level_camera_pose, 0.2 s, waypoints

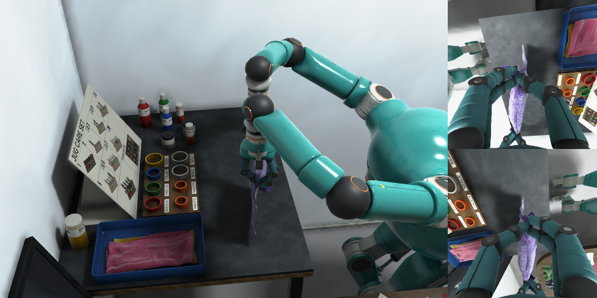R 78 882 1183, 0 100 -1, 100 0 -6, 0, tips 0 1 143, 12 16 145, -12 15 146. L 66 883 990, -1 100 1, -100 -1 6, 0, tips 0 -2 143, 12 -17 146, -12 -17 145. Base. Camera 1110, -2 61 79, 100 3 0
R520721546500600499600500494000t500500500i500500500m500500500 L516721498499600501400499506000t500500500i500500500m500500500 B500500500

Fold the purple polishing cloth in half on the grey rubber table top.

R522721546500600499600500500000t500508496i500493497m500493497 L521721498499600501400499501000t500492495i500510496m500506498
